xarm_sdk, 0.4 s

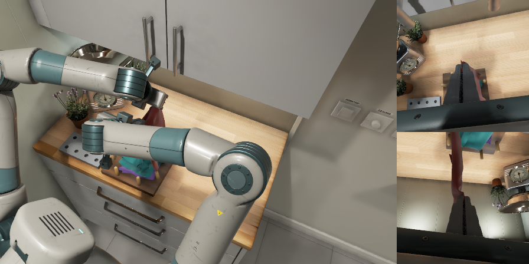R 494 62 360, 73 10 -67, -4 99 10, 3. L 596 65 364, 57 11 -82, 4 -99 -10, 2. Base. Camera 17 -306 1092, 57 20 -79, 41 -91 6
right.set_servo_cartesian([493.6, 62.4, 360.4, 171.8, 47.1, 176.5])
right.set_gripper_position(17)
left.set_servo_cartesian([595.9, 64.9, 364.0, -172.7, -34.5, -2.0])
left.set_gripper_position(16)
base.move(0.0, 0.0, 0.0)

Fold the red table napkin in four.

right.set_servo_cartesian([491.9, 65.1, 360.4, 172.1, 47.0, 176.7])
right.set_gripper_position(31)
left.set_servo_cartesian([597.4, 67.8, 362.9, -172.9, -34.8, -1.9])
left.set_gripper_position(31)
base.move(0.0, -23.1, 0.0)
